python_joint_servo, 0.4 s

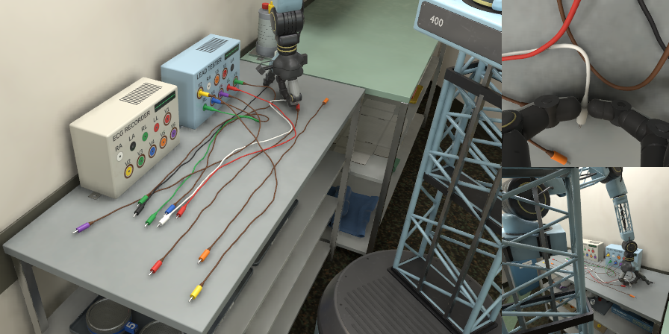R joints 61 68 -15 107 40 10 -6, 188 -556 6, -13 -2 -99, -16 -99 5, 6, tips 0 -17 157, 30 120 161, 0 12 159, -30 118 162. Torso joints 755. Base. Camera 1052 678 790, -42 -70 -57, -87 49 4
arm.servo_j([1.061, 1.189, -0.255, 1.860, 0.696, 0.171, -0.112])
arm.gripper.move(0.006)
arm.move_thumb(0.000, -0.017, 0.157)
arm.move_index(0.030, 0.120, 0.161)
arm.move_middle(0.000, 0.012, 0.159)
arm.move_ring(-0.030, 0.118, 0.162)
torso.move(0.755)
base.move(0.000, 0.000, 0.000)

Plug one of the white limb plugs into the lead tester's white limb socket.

arm.servo_j([1.048, 1.163, -0.270, 1.877, 0.691, 0.189, -0.106])
arm.gripper.move(0.000)
arm.move_thumb(0.000, -0.015, 0.156)
arm.move_index(0.030, 0.118, 0.163)
arm.move_middle(0.000, 0.009, 0.158)
arm.move_ring(-0.030, 0.117, 0.163)
